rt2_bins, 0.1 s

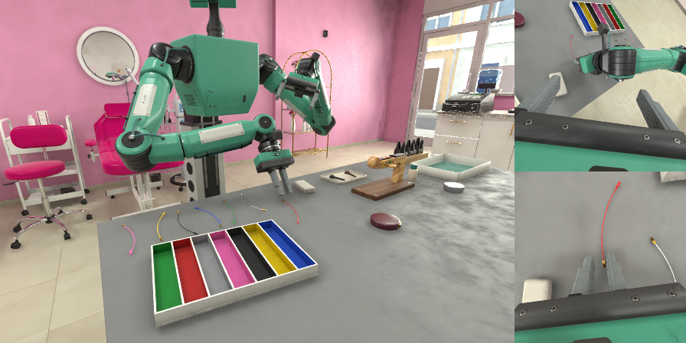R 584 -145 34, 55 -12 -82, -23 -97 -2, 18. L 462 37 283, 31 -76 -58, -79 -54 30, 110. Camera 1074 -680 313, -72 63 -29, 66 75 -2

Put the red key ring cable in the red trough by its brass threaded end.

0 128 127 126 128 129 127 214 128 128 128 128 128 128 0
